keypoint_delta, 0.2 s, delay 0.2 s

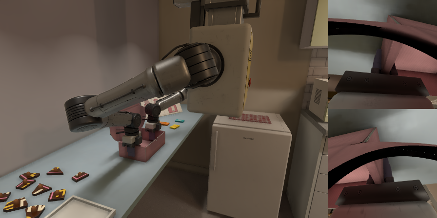R -66 458 1106, -1 100 1, 40 0 92, 9. L -155 452 889, 0 100 0, 40 0 92, 9. Base. Camera 1347, 0 24 97, 100 0 0

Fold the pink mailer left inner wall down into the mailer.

R500510499504500503501500495 L500513499498500496502500504
